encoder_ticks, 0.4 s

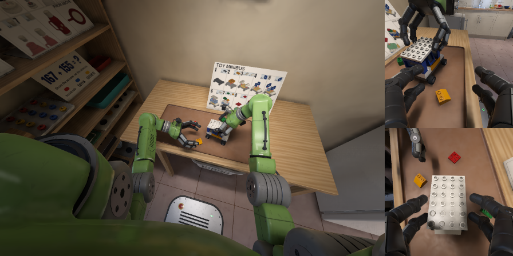R joints -7 -9 83 35 70 -122 65, 543 -21 108, 8 47 -88, 99 -16 0, 70, tips 18 -43 145, 18 43 145, -18 43 145, -18 -43 144. L joints 21 -35 82 44 114 -128 42, 451 92 102, 13 -92 -36, -99 -14 0, 88, tips 18 52 147, 18 -51 147, -18 -52 146, -18 52 146. Torso joints 661. Base. Head 15 56. Camera 102 19 697, 54 15 -83, 26 -96 0
1964,1941,2987,2451,2839,661,2792,70,18,-43,145,18,43,145,-18,43,145,-18,-43,144,2283,1653,2982,2549,3350,594,2530,88,18,52,147,18,-51,147,-18,-52,146,-18,52,146,661,0,0,2048,2221,2680

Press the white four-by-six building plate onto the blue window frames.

1910,1974,2987,2426,2774,661,2864,75,18,-46,146,18,46,146,-18,46,146,-18,-46,147,2283,1655,2981,2548,3349,594,2530,88,18,52,147,18,-52,147,-18,-52,146,-18,52,146,661,0,0,2048,2222,2680
